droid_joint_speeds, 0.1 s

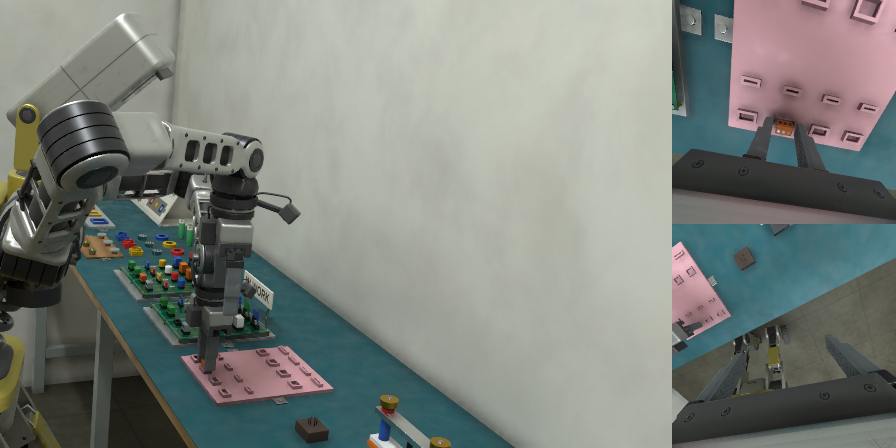R joints -14 131 34 123 -49 81 -133, 321 -243 283, 0 0 -100, 0 -100 0, 110. L joints 93 28 -112 116 -97 71 -78, 349 76 31, 0 0 -100, 23 -97 0, 31. Torso joints 379. Base. Camera 133 -1406 695, 28 93 -24, 96 -26 12

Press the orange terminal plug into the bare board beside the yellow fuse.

[0.00, 0.00, 0.00, 0.00, 0.00, 0.00, 0.00, 0.00, 0.00, 0.00, 0.00, 0.00, 0.00, 0.00, 0.00, 0.72, 0.000, 0.000, 0.000, 0.00]
